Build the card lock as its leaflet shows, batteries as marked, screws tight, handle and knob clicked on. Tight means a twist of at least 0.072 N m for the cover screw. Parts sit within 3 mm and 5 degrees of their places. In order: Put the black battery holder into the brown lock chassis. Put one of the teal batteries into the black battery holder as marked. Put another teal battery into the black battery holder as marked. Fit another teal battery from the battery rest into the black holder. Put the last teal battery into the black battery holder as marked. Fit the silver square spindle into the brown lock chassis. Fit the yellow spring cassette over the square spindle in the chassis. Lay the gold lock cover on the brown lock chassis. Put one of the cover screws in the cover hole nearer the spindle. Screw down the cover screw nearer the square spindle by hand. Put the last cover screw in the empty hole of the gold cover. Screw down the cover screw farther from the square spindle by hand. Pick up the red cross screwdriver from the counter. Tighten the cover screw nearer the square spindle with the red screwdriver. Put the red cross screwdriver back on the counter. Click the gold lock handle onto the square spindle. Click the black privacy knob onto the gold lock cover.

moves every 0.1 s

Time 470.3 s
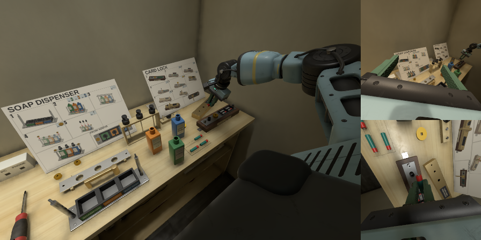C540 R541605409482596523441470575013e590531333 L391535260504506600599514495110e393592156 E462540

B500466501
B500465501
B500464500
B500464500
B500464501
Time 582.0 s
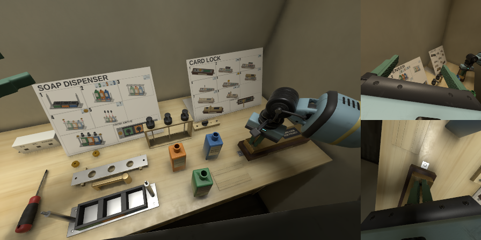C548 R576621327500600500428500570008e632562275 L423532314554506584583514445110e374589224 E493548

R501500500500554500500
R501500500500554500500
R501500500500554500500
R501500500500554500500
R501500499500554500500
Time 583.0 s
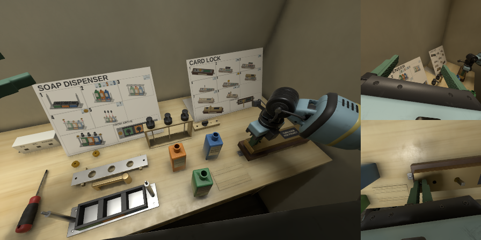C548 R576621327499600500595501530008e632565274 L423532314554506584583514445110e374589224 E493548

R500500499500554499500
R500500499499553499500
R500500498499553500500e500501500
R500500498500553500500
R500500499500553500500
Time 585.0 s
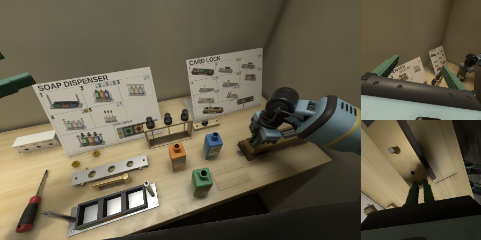C548 R576622327500600500508500400013e631569273 L423532314554506584583514445110e374589224 E493548

R500500500500447500500
R500500500500447500500
R500500500500447500500
R500500500500447500500
R500500500500447501500
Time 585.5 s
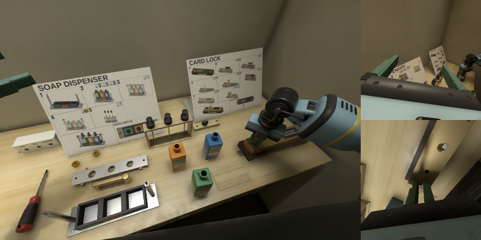C548 R576621327500600500589500455013e631567274 L423532314554506584583514445110e374589224 E493548

R500500500500447501500e502493501
R500500501500447500500
R500500500500447500500
R500500500500448500500
R500500500500447500500
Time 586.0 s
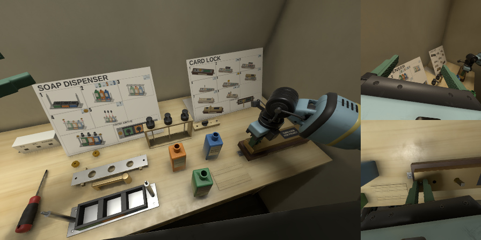C548 R576621327500600500586500552013e632565274 L423532314554506584583514445110e374589224 E493548

R500500500500446501500
R500500500500446501500
R500500500500447500500
R500500500500447500500
R500500500500448500500e500495502
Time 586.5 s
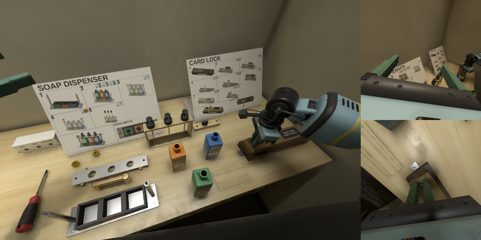C548 R576621327500600500500500600013e632564274 L423532314554506584583514445110e374589224 E493548

R500500500500447500500
R500500500500447500500
R500500500500447500500
R500500500500447500500
R500500500499447500500
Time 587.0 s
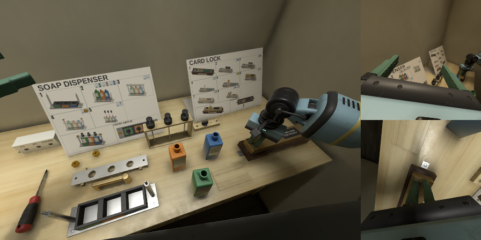C548 R576621327500600500421500561013e632562275 L423532314554506584583514445110e374589224 E493548

R500500500499447500500
R500500500500447500500e501494501
R500500500500448500500
R500500500500447500500
R500500500500450500500
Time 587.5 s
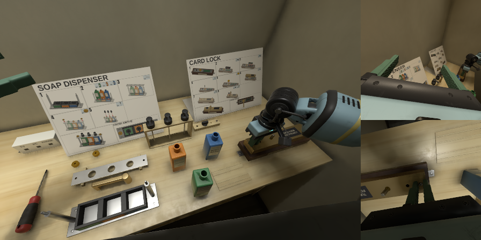C548 R576621327500600500410500456013e633560275 L423532314554506584583514445110e374589224 E493548

R501500500500469500500
hold
R500500500500499500500
R500500500500500500497
hold
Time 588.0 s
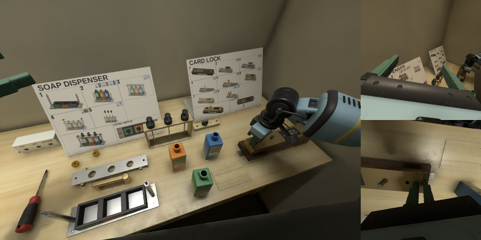C548 R576621327500600500419500441010e633560275 L423532314554506584583514445110e374589224 E493548

R500500500500500500497
R500500500500500500497
hold
hold
R500500500500504500500
R500500500500523500500
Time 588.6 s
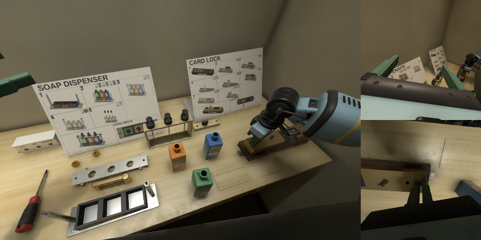C548 R576621327500600500418500443008e633560275 L423532314554506584583514445110e374589224 E493548

R500500500500543500500
R500500500500551500500
R500500500500552500500
R500500500500553500500e500500500
R500500500500553500500
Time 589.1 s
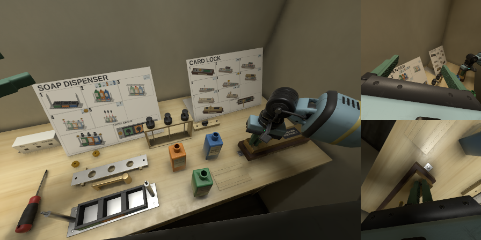C548 R576621327500600500409500541008e632561275 L423532314554506584583514445110e374589224 E493548

R500500500500553500500
R500500500500553500500
R500500500500553500500
R501500500500553500500
R501500500500553500500e500500500
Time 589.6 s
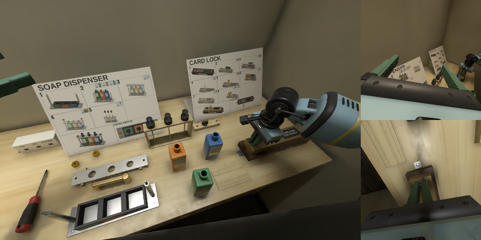C548 R576621327500600500487500599008e632563274 L423532314554506584583514445110e374589224 E493548

R501500500500553499500
R501500499500553499500
R501500499500553500500
R501500499500553500500
R501500499500552499500
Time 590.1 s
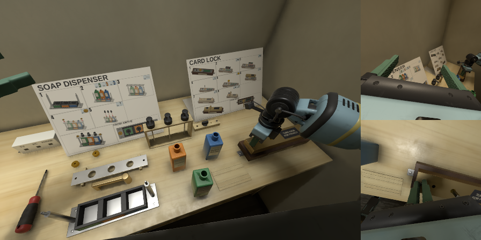C548 R576621327499600500570500571008e632564274 L423532314554506584583514445110e374589224 E493548

R500500499500553499500
R500500499499553500500e500500500
R500500499499553500500
R500500499500554500500
R500500499500553500500
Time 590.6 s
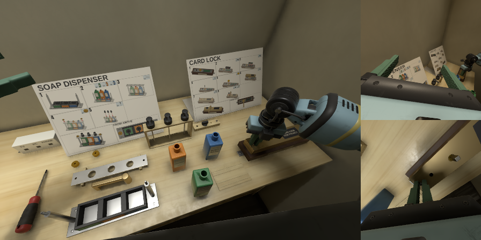C548 R576621327499600500594501467008e632566274 L423532314554506584583514445110e374589224 E493548

R500500499500552500500
R500500499499552499500
R500500499499553500500
R500500499500553500500
R500500499500554500500e500500500
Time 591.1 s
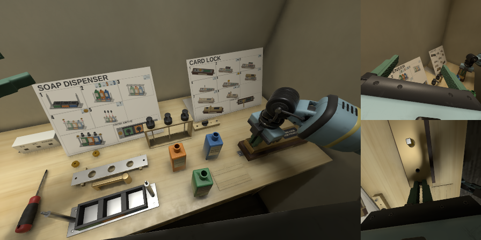C548 R576621327500600500523500403008e631569273 L423532314554506584583514445110e374589224 E493548

R500500499500554500500
R501500499499550499500
R500500499499531500500
hold
hold
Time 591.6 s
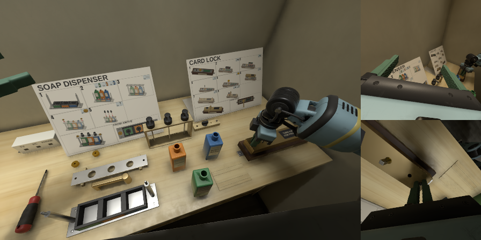C548 R576621327500600500465500406008e631569273 L423532314554506584583514445110e374589224 E493548

hold
R500500499500500500512
hold
hold
hold
R500496501
